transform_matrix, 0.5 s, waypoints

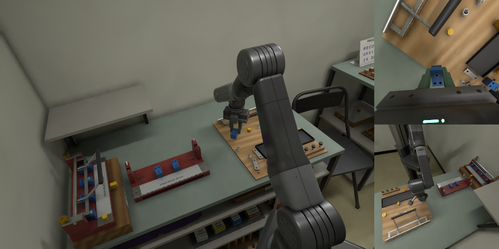R 444 -433 82, 0 0 -100, -99 -13 0, 27. Base. Camera 107 386 851, 47 -62 -63, -84 -54 -10
matrix: 0.129 -0.992 -0.003 0.444 -0.992 -0.129 0.000 -0.433 0.000 0.003 -1.000 0.082; gripper: 0.027
base: 0.000 0.000 0.000

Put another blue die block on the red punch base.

matrix: -0.261 -0.965 0.002 0.499 -0.965 0.261 0.002 -0.334 -0.003 -0.001 -1.000 0.157; gripper: 0.000
